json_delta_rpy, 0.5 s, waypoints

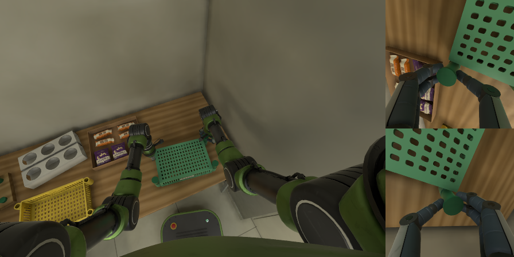R 562 -157 101, 22 15 -96, 78 56 26, 20, tips 0 -17 144, 12 20 146, -12 20 146. L 519 173 102, 30 10 -95, -89 -32 -32, 21, tips 0 18 144, 12 -20 146, -12 -20 146. Base. Camera 101 -9 1021, 50 -7 -86, -14 -99 0

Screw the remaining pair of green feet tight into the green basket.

{"right": {"position": {"x": -0.5, "y": 2.9, "z": -0.5}, "rotation": {"roll": 0.0, "pitch": 0.4, "yaw": -76.8}, "grip": 0.04, "thumb": {"thumb_x": 0.0, "thumb_y": 19.7, "thumb_z": -8.9}, "index": {"index_x": 0.0, "index_y": -16.8, "index_z": -5.9}, "middle": {"middle_x": 0.0, "middle_y": -18.8, "middle_z": -6.8}}, "left": {"position": {"x": 0.1, "y": 2.8, "z": -0.8}, "rotation": {"roll": 0.1, "pitch": 0.4, "yaw": -75.6}, "grip": 0.05, "thumb": {"thumb_x": 0.0, "thumb_y": -19.9, "thumb_z": -9.0}, "index": {"index_x": 0.0, "index_y": 15.8, "index_z": -5.2}, "middle": {"middle_x": 0.0, "middle_y": 16.9, "middle_z": -6.0}}, "base": {"forward": 0.0, "left": -0.1, "turn_left": 0.0}}
